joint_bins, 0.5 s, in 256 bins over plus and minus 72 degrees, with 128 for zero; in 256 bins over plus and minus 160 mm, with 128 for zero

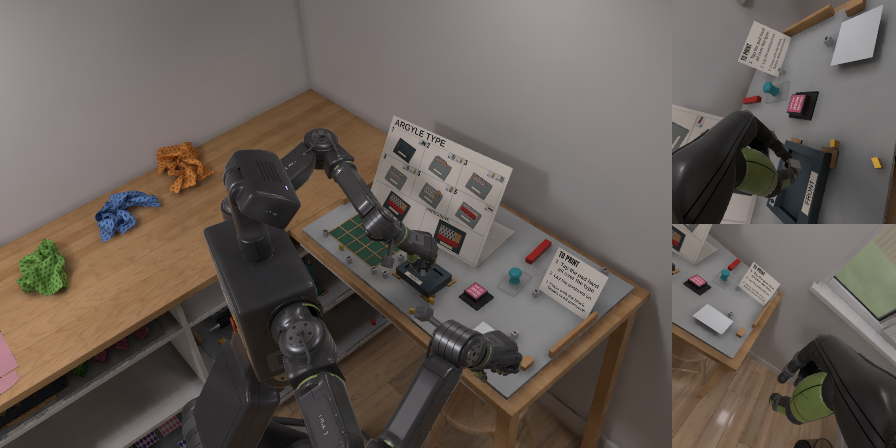R joints 102 100 -68 121 -79 83 -170, 338 -402 318, 0 0 -100, 97 26 0, 5, tips 15 32 125, 15 62 126, 7 43 74, -10 40 66, -22 39 60. L joints 88 36 -101 122 -137 73 -113, 448 76 104, 9 17 -98, -90 44 0, 1, tips 15 -35 125, 16 -57 126, 7 -45 64, -10 -42 57, -22 -41 52. Torso joints 456. Base. Camera -121 -1043 1438, 22 70 -67, 92 -39 -11

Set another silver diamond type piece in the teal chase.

128 128 128 128 128 128 128 14 128 128 128 128 128 128 128 128 128 128 128 128 128 128 128 124 122 132 113 132 157 163 0 128 128 128 128 128 128 128 128 128 128 128 128 128 128 128 128 128 128 128
